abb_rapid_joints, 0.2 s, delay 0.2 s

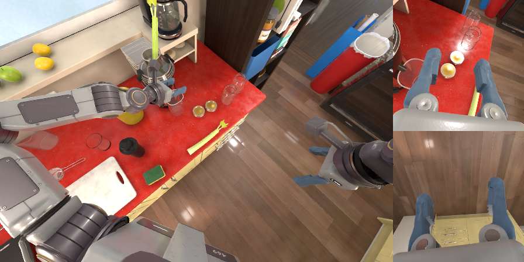R joints 168 29 42 107 70 -57 80, 337 -217 431, 8 4 -100, 95 -31 7, 72. L joints 143 49 31 117 13 18 127, 511 199 346, 83 -32 -46, -36 -93 0, 44. Torso joints 662. Base. Camera 213 18 759, 34 12 -93, 33 -94 0
T_ROB_R: MoveAbsJ [167.6,29.0,41.5,106.9,69.7,-56.8,79.9], vmax, fine, tool0;
T_ROB_R: g_MoveTo 72.0;
T_ROB_L: MoveAbsJ [142.8,48.6,31.2,117.2,13.0,17.9,127.3], vmax, fine, tool0;
T_ROB_L: g_MoveTo 44.2;
Set_torso [661.5];
Set_base [0.0,0.0,0.0];

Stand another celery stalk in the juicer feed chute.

T_ROB_R: MoveAbsJ [167.6,29.0,41.5,106.9,69.6,-56.8,79.9], vmax, fine, tool0;
T_ROB_L: MoveAbsJ [134.7,27.6,38.8,115.8,24.6,13.8,146.4], vmax, fine, tool0;
Set_base [-0.1,0.0,0.0];
